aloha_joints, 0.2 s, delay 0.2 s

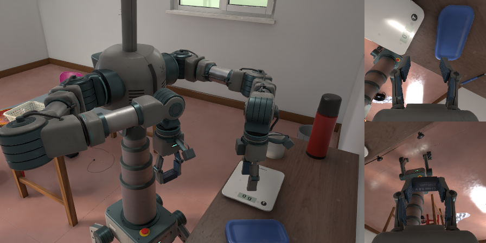R joints 105 48 -89 127 -81 93 -93, 384 -166 960, 0 0 -100, -15 -99 0, 49. L joints 93 10 -79 75 85 -100 -71, 550 -7 948, 0 0 -100, 71 -70 0, 60. Torso joints 293. Base. Camera 856 -611 1480, -61 64 -47, 72 69 2
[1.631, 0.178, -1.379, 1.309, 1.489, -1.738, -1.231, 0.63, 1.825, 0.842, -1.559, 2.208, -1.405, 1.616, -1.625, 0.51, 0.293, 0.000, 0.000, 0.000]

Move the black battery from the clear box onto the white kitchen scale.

[1.600, 0.399, -1.342, 1.607, 1.517, -1.772, -1.156, 0.63, 1.809, 0.749, -1.563, 2.156, -1.423, 1.606, -1.586, 0.41, 0.293, 0.000, 0.000, 0.000]
